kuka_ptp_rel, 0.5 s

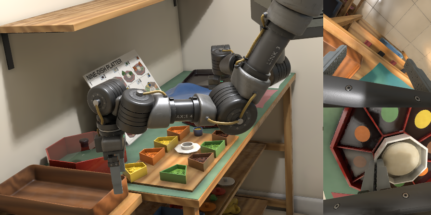R joints -6 2 53 99 44 -99 3, 184 -564 49, 0 0 -100, 99 -15 0, 2. L joints 26 -10 16 84 -44 -112 31, 545 217 156, 0 0 -100, 0 100 0, 110. Torso joints 940. Base. Camera 412 1339 695, 1 -95 -31, -99 2 -10

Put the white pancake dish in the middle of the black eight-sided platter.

R: PTP_REL {A1 1.09, A2 -0.72, A3 1.45, A4 -1.51, A5 -0.25, A6 1.80, A7 -1.42}
R: GRIP(0.0)
